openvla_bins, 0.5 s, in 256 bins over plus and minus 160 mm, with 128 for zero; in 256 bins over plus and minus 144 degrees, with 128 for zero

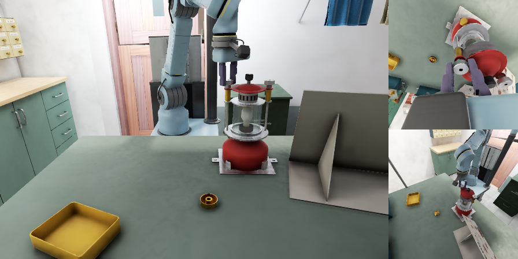R 84 -135 696, 3 92 38, 82 -24 51, 26. Base. Camera 405, -3 -92 -39

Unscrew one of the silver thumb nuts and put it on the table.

137 129 125 126 82 109 58 128 128 128
